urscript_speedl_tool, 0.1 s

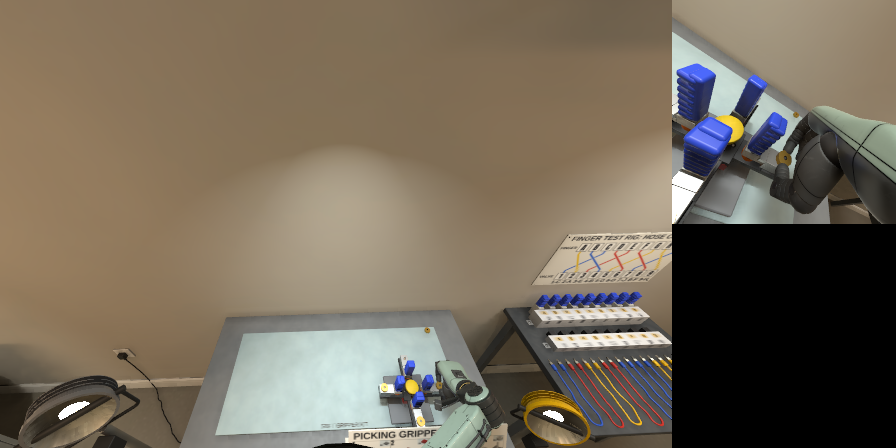R 365 963 341, 0 100 0, 9 0 100, 8, tips 23 37 129, 24 74 131, 8 54 84, -14 50 75. Base. Camera 1071, 0 60 80, 100 0 0

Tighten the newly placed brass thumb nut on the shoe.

speedl(in_tool([0.000, 0.000, 0.000, 0.00, 0.00, 0.00]), a=5)
rq_move(226)
set_thumb([-0.006, -0.010, 0.000])
set_index([-0.003, 0.014, 0.000])
set_middle([0.000, 0.000, 0.000])
set_ring([0.000, 0.000, 0.000])
set_base([0.000, 0.000, 0.00])
